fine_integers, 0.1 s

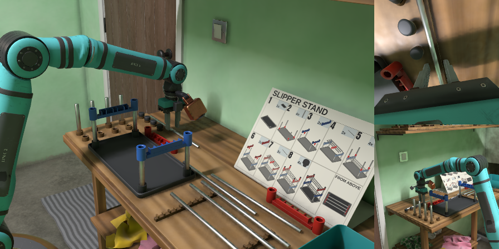R 727 302 36, -1 0 -100, 93 37 -1, 34. Base. Camera 428 -1048 671, 23 88 -41, 97 -25 2
72720,30212,3557,-17632,-25948,100,3437,0,0,0

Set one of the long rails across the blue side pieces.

72754,30220,2401,-17645,-25956,78,3437,0,1,0
